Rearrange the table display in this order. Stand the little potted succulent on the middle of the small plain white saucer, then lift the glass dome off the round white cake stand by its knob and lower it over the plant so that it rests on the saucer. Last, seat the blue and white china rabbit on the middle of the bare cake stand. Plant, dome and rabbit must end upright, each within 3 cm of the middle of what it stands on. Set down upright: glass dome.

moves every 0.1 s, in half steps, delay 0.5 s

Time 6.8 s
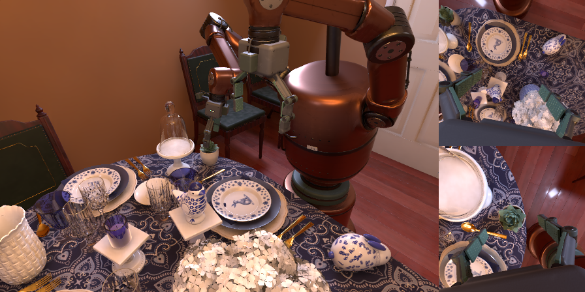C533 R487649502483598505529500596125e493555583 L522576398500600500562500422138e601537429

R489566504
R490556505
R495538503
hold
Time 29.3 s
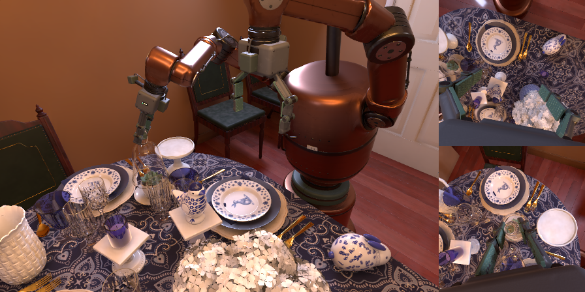C533 R432615450460591510523500597033e498561524 L522576398500600500562500422138e601537429

R503516500
hold
hold
hold
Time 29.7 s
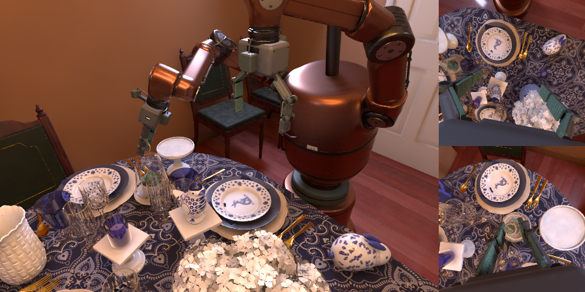C533 R432626450460591510523500597033e496563525 L522576398500600500562500422138e601537429

hold
R502498501500500500537
hold
hold
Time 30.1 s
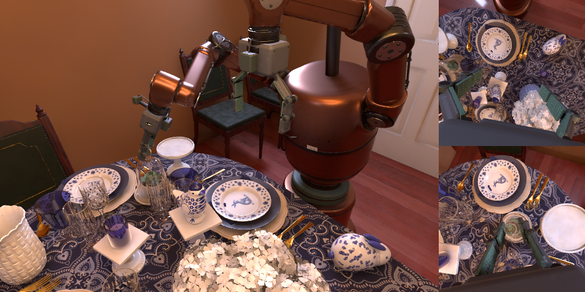C533 R432630450460591510523500597033e495565525 L522576398500600500562500422138e601537429

hold
hold
hold
hold
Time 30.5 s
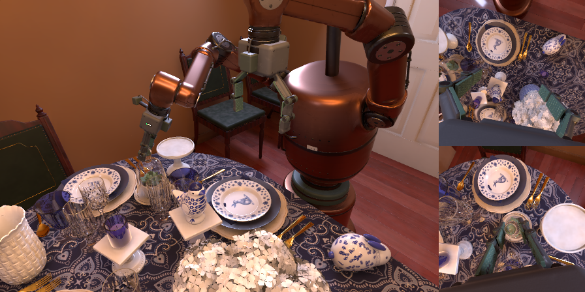C533 R432630450460591510523500597035e495565525 L522576398500600500562500422138e601537429

hold
R502496501
R508482499
R518462497
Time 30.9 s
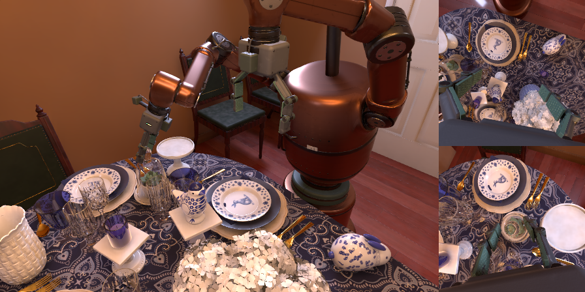C533 R432630450460591510523500597066e495565525 L522576398500600500562500422138e601537429

R528438495
R535422493e527466496
R536414491e531464492
R536416491e532466490
R533424492e528474492
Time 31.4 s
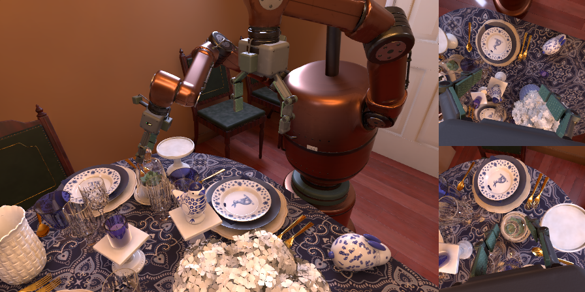C533 R433629450460591510523500597070e495565525 L522576398500600500562500422138e601537429

R528438495e523478491
R518462497
hold
hold
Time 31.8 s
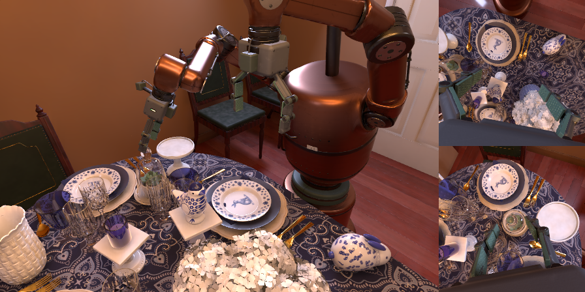C533 R438616448460591509523500597070e499559525 L522576398500600500562500422138e601537429

hold
hold
hold
R499494510 L511484491500502500500
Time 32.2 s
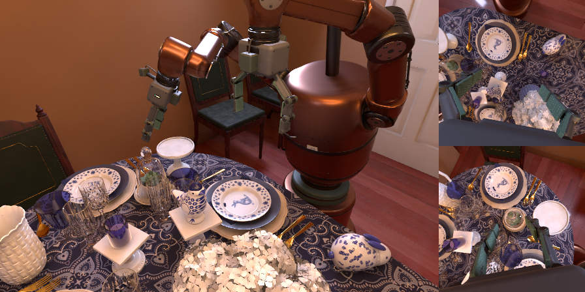C533 R443607447460591510523500597070e503555524 L522576398500600500562500422138e601537429

R496490520 L522472477502504501500e511510478
R493482536 L544474454502508504500e538514449
R492478546 L561492434503512505500
R491472558 L577514416504514508500
R487468565 L583530411504516508500
R484464575 L586540411504518508500
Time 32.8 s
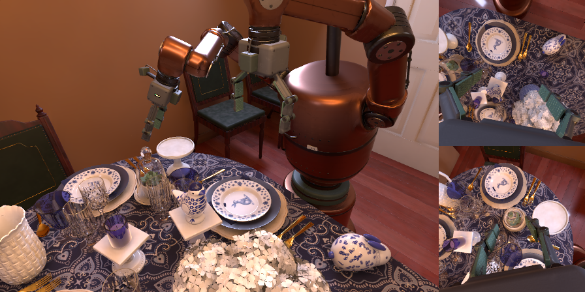C533 R443606447460591510523500597070e503555524 L522575398500600500562500422138e601537429

R484462581e493474573 L586546411504520508500e591526438
R483460588e495474577 L585552412505522510500e590532443
R482458592e497478581 L588558417505522510500e589536447
R481456597e496484583 L589566426505522510500e595544447
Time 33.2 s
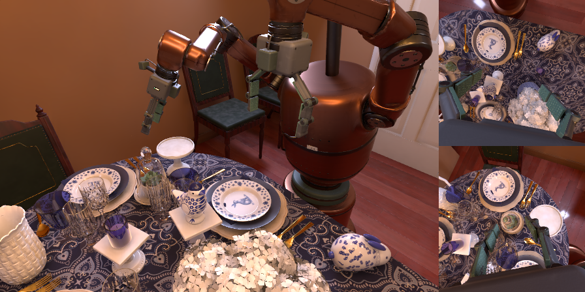C533 R441603454460591510523500597070e501552531 L531573388497600502557503418138e610539419

R481456597e497486581 L590574437505524510500e598548452
R480454598e498488580 L589582450505524510500e604552457
R481452599e499492578 L589588466505524510500e608556463
R480452601e501496577 L588596480505522510500e610560470
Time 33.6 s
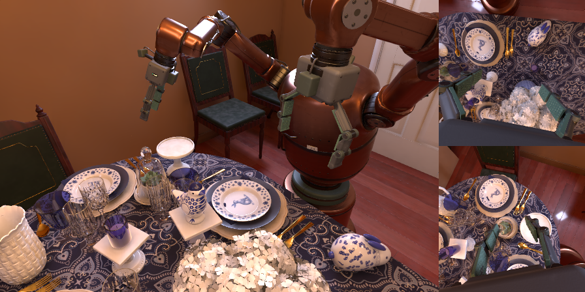C533 R438596470460591509523500597070e499547547 L548582370491599505546509411138e630545405

R479454600e502498572 L583602494507522511500e609564477
R480456598e504500566 L578606511507522511500
R480456595e505502562 L574606524505522510500
R482458592e506504558 L569608533505520510500e601580492
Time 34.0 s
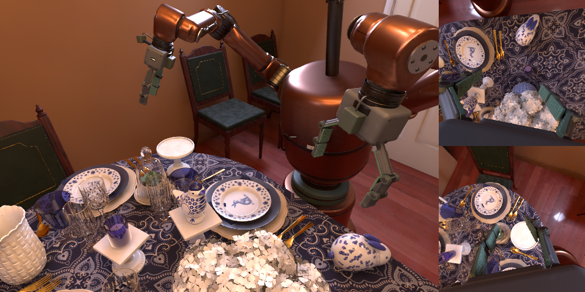C533 R435589484460591509523500597070e499545558 L561593360487599509533513407138e643551399

R482460587e504504554 L566608537504518508500
R484464581e505504546 L561612539505518507500
R485464574 L559610539505516507500
R487470568 L550606537505514507500
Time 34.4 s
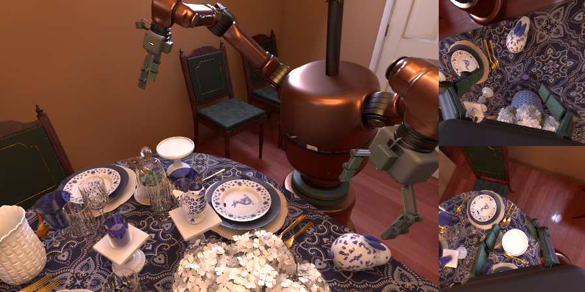C533 R431582501460591509523500597070e499545571 L576611358482597515520518404138e662562395

R486474559 L538596532
R490478546 L522576524
R492482538 L511554517500502500500
R495490522 L502530510
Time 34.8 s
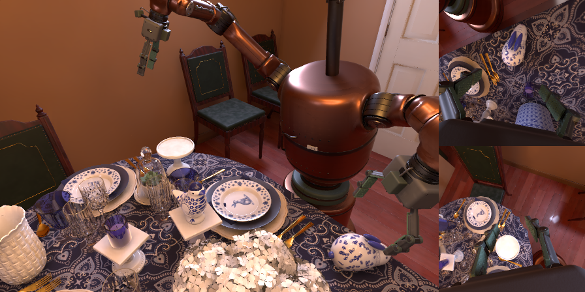C533 R428575516460591509523500597070e500546581 L587630364479596519507521402138e679575394

hold
hold
hold
L499518504500498500500
